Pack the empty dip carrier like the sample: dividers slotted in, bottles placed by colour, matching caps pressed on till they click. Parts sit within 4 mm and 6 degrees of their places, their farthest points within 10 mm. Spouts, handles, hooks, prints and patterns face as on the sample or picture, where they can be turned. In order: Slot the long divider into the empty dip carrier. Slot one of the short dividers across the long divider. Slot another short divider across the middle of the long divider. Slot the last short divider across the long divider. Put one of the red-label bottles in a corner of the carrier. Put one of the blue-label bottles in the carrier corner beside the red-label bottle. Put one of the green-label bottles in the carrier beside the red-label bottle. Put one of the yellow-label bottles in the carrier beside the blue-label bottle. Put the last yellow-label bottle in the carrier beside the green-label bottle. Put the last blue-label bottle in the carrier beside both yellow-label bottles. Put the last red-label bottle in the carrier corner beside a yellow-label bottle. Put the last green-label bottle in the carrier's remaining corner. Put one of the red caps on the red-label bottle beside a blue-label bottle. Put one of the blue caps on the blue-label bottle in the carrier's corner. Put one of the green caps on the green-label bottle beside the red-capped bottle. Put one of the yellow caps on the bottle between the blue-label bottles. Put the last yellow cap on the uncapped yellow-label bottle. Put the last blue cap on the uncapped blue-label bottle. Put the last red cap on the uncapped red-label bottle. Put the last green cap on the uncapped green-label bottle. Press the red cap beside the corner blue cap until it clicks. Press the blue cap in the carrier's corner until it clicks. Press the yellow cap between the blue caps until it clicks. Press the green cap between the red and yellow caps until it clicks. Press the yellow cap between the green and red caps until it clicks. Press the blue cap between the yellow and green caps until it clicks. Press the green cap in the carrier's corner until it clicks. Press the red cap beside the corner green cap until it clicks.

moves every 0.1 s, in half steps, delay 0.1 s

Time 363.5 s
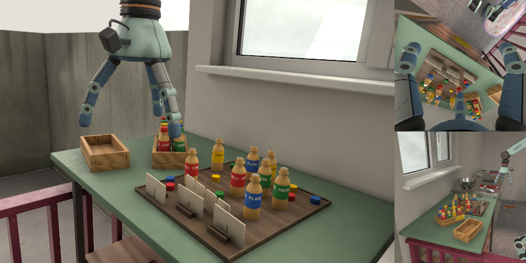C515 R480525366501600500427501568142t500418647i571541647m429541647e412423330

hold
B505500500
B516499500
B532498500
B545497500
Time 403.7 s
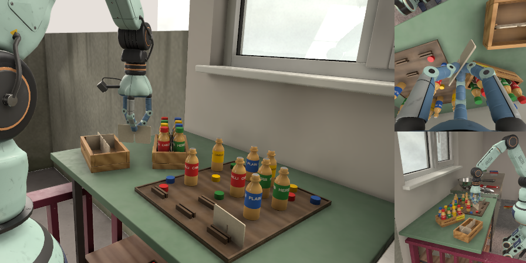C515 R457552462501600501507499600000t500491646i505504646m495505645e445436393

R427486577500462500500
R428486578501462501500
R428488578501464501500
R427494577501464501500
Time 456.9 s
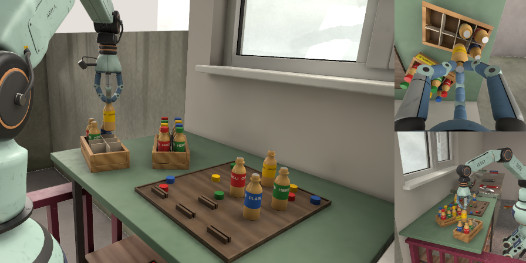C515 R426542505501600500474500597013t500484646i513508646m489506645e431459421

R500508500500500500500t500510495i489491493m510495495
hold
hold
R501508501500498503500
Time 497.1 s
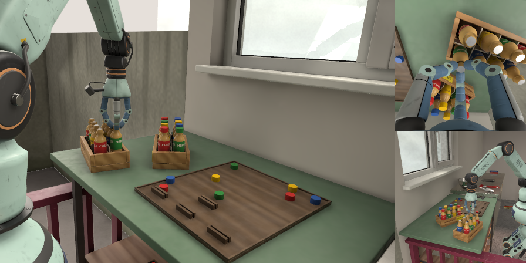C515 R439559483499600501471499596012t500487646i514508646m489506646e438448410

R500502500
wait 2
R500502500t500507496i491494495m509495495
R500504500t500499500i499500500m501500500
Rt500498500i502501500m498501500
Rt500496500i503502500m496502500
R500500500t500490500i509505500m490506500
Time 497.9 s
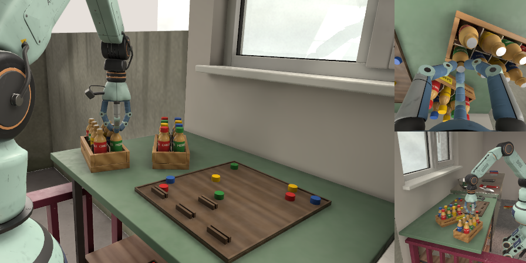C515 R439561483499600502471498596015t500485646i515508647m488507647e438449411

R500492500t500486500i511507500m487508500
R500476500t500490500i507505500m490506500
R501460499t500496500i502502500m495503500
R508450491500498500500m499500500
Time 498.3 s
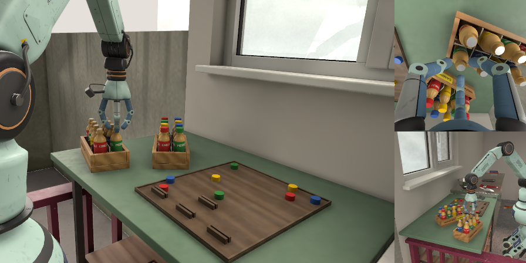C515 R439558483499600501471498596039t500472646i524514646m477513646e438448410

R520448480t500501500i499499500
R542464459500498500500
R560488441499496499500
R570510431499494499500
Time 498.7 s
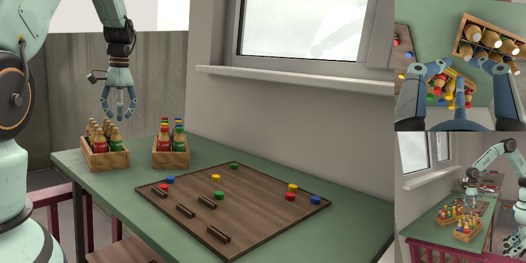C515 R443549479499600502470498595039t500473646i524514646m476514646e440442403

R574526429
R572534428499496499500
R574538426499494499500
R574538429499494499500
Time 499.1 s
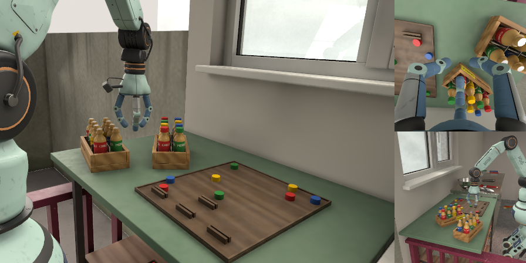C515 R459553463500600501467499594039t500473646i524514646m476514646e446438395

R572540428499496499500
R568548432500496497500
R563558438500496497500
R552574447499496499500
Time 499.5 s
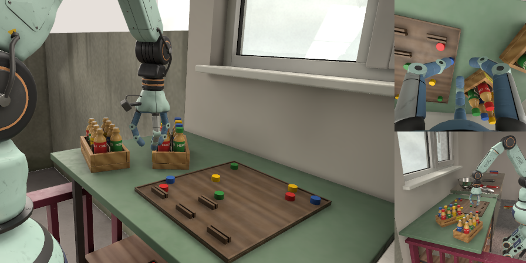C515 R474563448500600501463499593039t500473646i524514646m476514646e452437392

R540584461
R523574477
R509556490
R501530496
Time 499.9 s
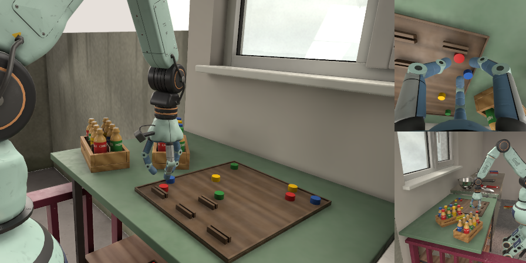C515 R483580439500600500461500592039t500473646i524514646m476514646e462445398

R500510500
hold
hold
R511498499
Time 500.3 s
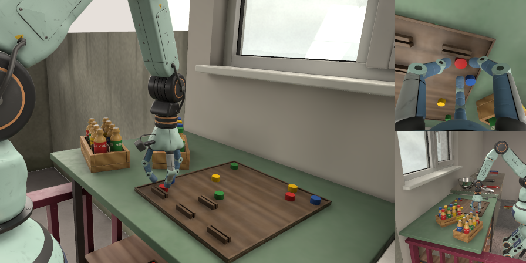C515 R484583438501600500461500592039t500473646i524514646m476514646e462446399

R525498499
R532500497
R530502497
R515508498
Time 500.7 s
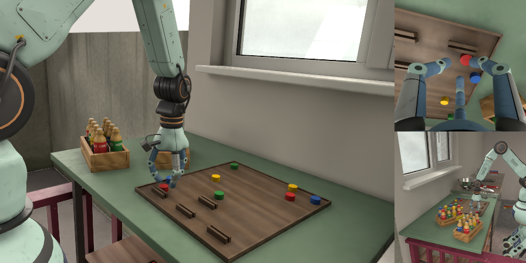C515 R488583438501600500461500592039t500473646i524514646m476514646e464447399

R507514498
R509510505
R518502510
R521502513
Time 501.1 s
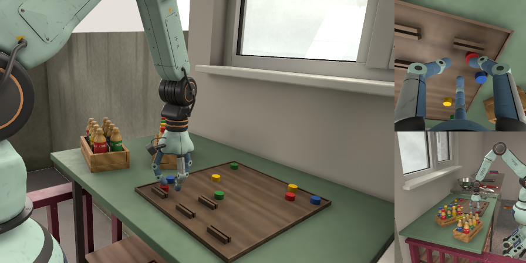C515 R491585438501600500461500592038t500473646i523513646m476514646e466448399

R518500513
R509492508
R499484501500502500500
R485488502501510499500
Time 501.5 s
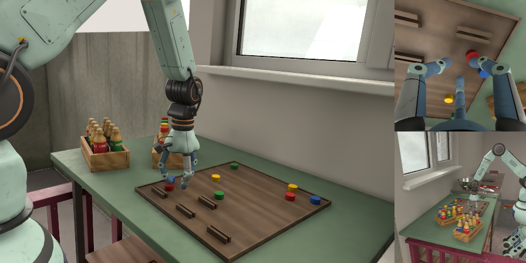C515 R494584441501600500462500592038t500473646i524513646m476514646e467449399

R473496503501518499500
R469502505500520500500
R473502503499518501500
R486502501
